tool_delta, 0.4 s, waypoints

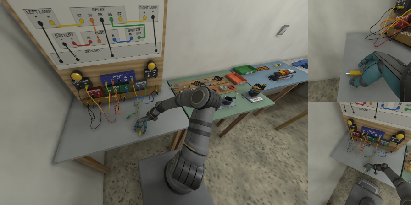R -95 650 325, -17 75 -64, -97 0 25, 28, tips 12 11 105, 12 67 106, 5 36 62. Base. Head -15 48. Camera 669, 0 74 67, 100 0 0

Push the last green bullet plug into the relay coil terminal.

R520522472493477509494t500504500i500498500m500500500 B500500500 E500500
